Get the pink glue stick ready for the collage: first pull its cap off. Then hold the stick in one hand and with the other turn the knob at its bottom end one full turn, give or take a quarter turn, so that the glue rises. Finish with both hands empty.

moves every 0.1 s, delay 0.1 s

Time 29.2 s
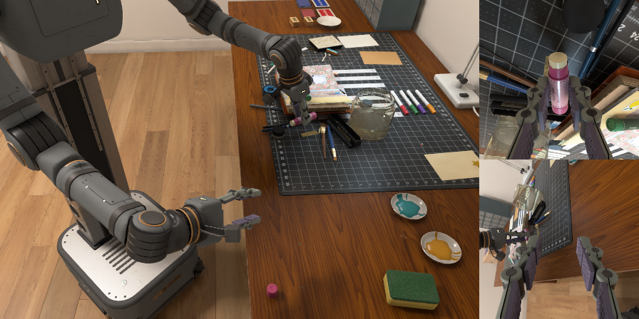C543 R503647372572538558499584446042e400620392 L544674481530595510454505588020e471618534

L498522500
L498513499
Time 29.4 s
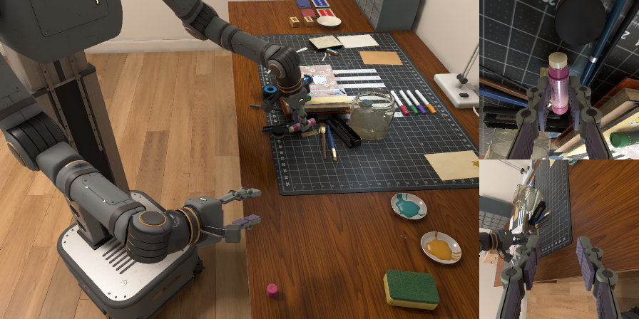C543 R503647372572538558499584446042e400620392 L544679481530595511455504589020e469620532

L499506500
hold
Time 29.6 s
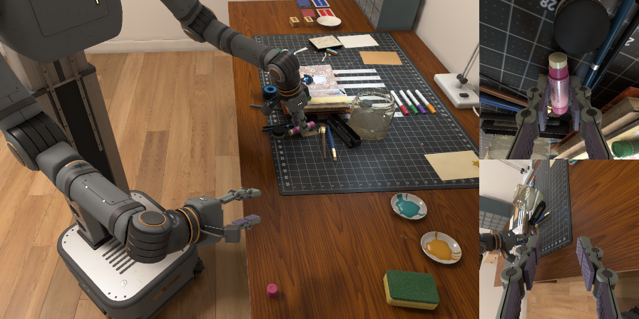C543 R503647372572538558499584446042e400620392 L544682481531595511455505589020e468622531

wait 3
R499499499
hold
hold
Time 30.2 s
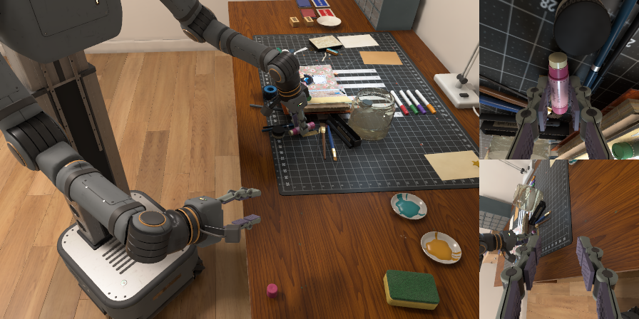C543 R503647372572538558499584446042e400620392 L544682481531595510455505589020e467622531

hold
hold
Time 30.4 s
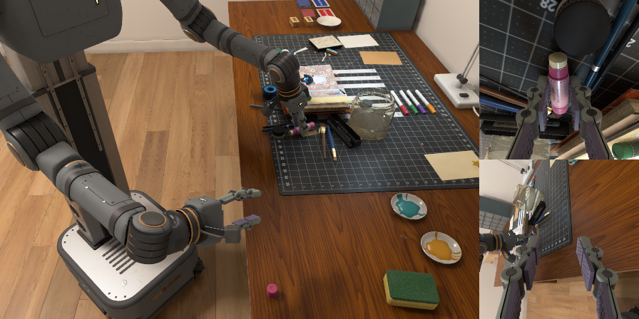C543 R503647372572538558499584446042e400620392 L544682481531595510455505589020e467622531

L499500500500500500512
hold
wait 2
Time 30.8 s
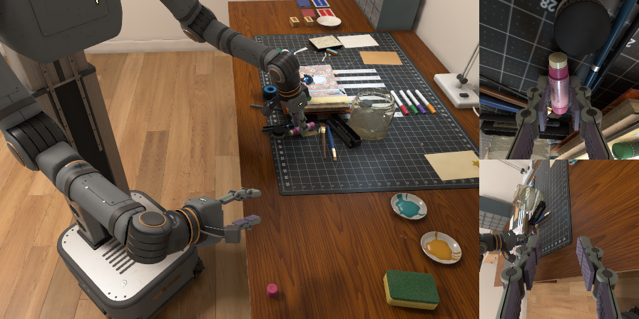C543 R503647372572538558499584446042e400620392 L544682481530595510455505589021e467622531

hold
hold
